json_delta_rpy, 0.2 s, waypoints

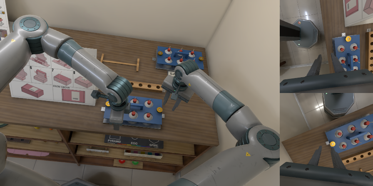R 624 -298 131, 0 0 -100, 27 96 0, 40. L 448 -102 137, 0 0 -100, 97 26 0, 40. Base. Camera 102 -221 950, 54 8 -84, 31 -94 12

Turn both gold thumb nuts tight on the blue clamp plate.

{"right": {"position": {"x": -3.9, "y": 29.5, "z": -24.2}, "rotation": {"roll": 0.2, "pitch": 0.4, "yaw": 0.0}}, "left": {"position": {"x": 28.1, "y": 23.5, "z": 12.1}, "rotation": {"roll": -0.2, "pitch": 0.3, "yaw": 0.0}}, "base": {"forward": 0.5, "left": 0.4, "turn_left": 0.0}}
